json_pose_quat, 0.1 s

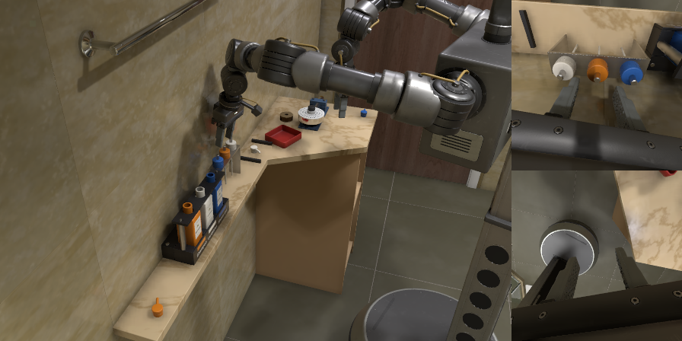R 466 -29 1012, 0 0 -100, 69 -72 0, 52. L 687 299 979, 19 3 -98, -14 99 0, 48. Base. Camera -191 1318 1743, 50 -67 -55, -80 -60 0
{"right": {"position": [0.466, -0.029, 1.012], "rotation": [0.000, -0.929, -0.371, 0.000], "gripper": 0.052}, "left": {"position": [0.687, 0.299, 0.979], "rotation": [0.098, -0.069, 0.993, 0.007], "gripper": 0.048}, "base": [0.000, 0.000, 0.000]}

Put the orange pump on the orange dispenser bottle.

{"right": {"position": [0.467, -0.029, 1.012]}, "left": {"position": [0.687, 0.299, 0.963], "rotation": [0.098, -0.068, 0.993, 0.007]}, "base": [0.000, 0.000, -0.001]}
